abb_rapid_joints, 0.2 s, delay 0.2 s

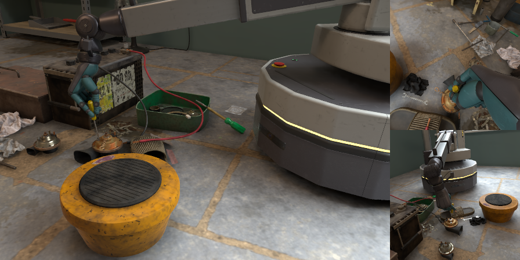R joints 21 79 286 17 -74 -4, 769 -192 154, -41 41 -82, 85 -15 -50, 0, tips 17 47 120, 26 60 122, 5 40 117, -8 29 64, -17 31 56. Torso joints 16. Camera 793 685 517, -31 -84 -45, -94 34 3
MoveAbsJ [21.1,78.9,285.8,17.3,-74.3,-4.3], vmax, fine, tool0;
g_MoveTo 0.0;
Set_thumb [16.8,47.1,120.5];
Set_index [26.3,60.4,122.5];
Set_middle [5.0,39.7,116.7];
Set_ring [-7.8,28.6,64.0];
Set_little [-16.9,30.7,56.4];
Set_torso [15.9];

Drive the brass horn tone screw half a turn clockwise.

MoveAbsJ [21.1,78.8,286.8,17.3,-74.1,-4.3], vmax, fine, tool0;
Set_thumb [13.9,57.2,115.4];
Set_index [22.6,46.9,118.6];
Set_middle [5.9,51.1,123.0];
Set_ring [-7.9,29.3,63.1];
Set_little [-16.1,30.8,58.0];
